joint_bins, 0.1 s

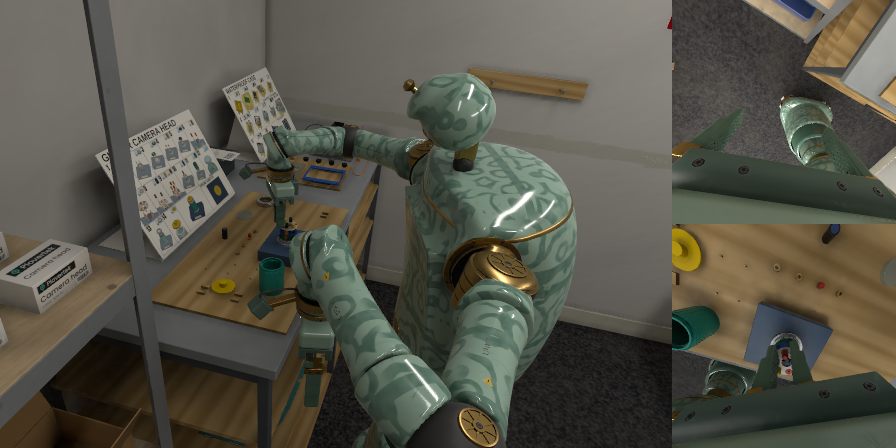R joints 82 58 -66 117 132 -129 85, 440 -275 969, 0 -1 -100, 31 -95 0, 17. L joints 109 70 -85 138 143 -120 109, 341 271 1021, 0 0 -100, -1 -100 0, 110. Torso joints 285. Base. Camera 359 801 1586, -5 -87 -50, -100 2 8

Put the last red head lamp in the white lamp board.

133 128 127 127 133 125 130 40 128 128 128 128 128 128 128 255 128 128 128 128
